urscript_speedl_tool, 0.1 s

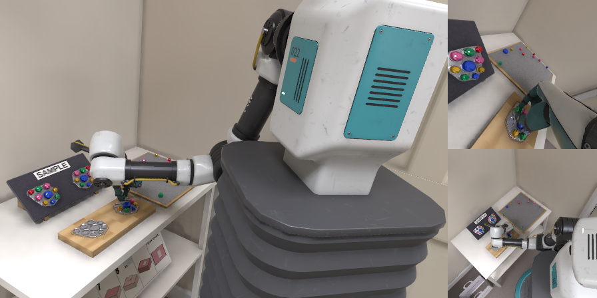R -227 538 837, 1 100 0, 28 0 96, 3, tips 15 35 124, 16 61 125, 7 45 63, -10 43 56, -22 41 51. Base. Camera 591, 6 38 92, 99 -15 0

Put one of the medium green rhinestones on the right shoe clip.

speedl(in_tool([0.000, 0.001, 0.006, 0.00, 0.00, 0.00]), a=5)
rq_move(255)
set_thumb([0.000, 0.000, 0.000])
set_index([0.000, 0.000, 0.000])
set_middle([0.000, 0.000, 0.000])
set_ring([0.000, 0.000, 0.000])
set_little([0.000, 0.000, 0.000])
set_base([0.000, 0.000, 0.00])
